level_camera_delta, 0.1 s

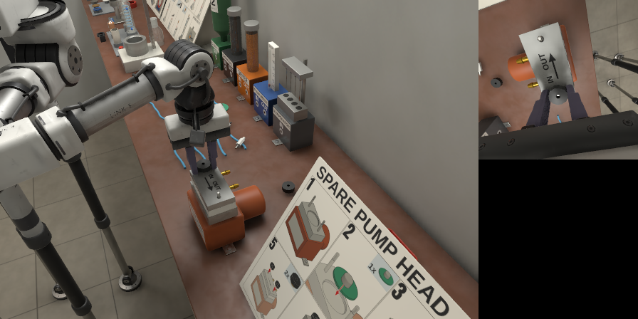R -100 518 581, -1 100 0, -94 0 -35, 29. Base. Camera 662, -4 66 75, 100 5 0

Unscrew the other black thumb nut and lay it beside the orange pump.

R501500498500440499489 B500500500
